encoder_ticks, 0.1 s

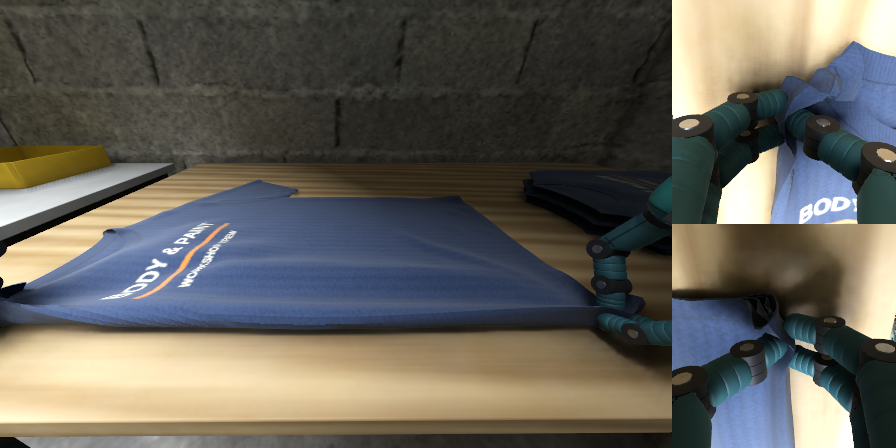R joints 77 90 -76 144 65 -69 -102, 341 -263 29, 17 1 -98, -98 -1 -17, 0, tips 0 -7 143, 12 8 145, -12 8 146. L joints 34 102 -35 138 -108 62 59, 340 345 29, 17 -1 -98, 98 1 17, 0, tips 0 9 144, 12 -6 146, -12 -5 145. Torso joints 434. Base. Head 0 28. Camera 195 0 199, 88 0 -47, 0 -100 0
2927,3071,1179,3685,2792,1262,890,0,0,-7,143,12,8,145,-12,8,146,2440,3206,1645,3621,823,2751,2723,0,0,9,144,12,-6,146,-12,-5,145,434,0,0,2048,2049,2367

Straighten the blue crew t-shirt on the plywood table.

2928,3070,1178,3685,2810,1259,884,34,0,-28,146,12,26,146,-12,27,147,2441,3206,1644,3621,839,2759,2715,33,0,27,146,12,-27,147,-12,-27,147,434,0,0,2048,2049,2367
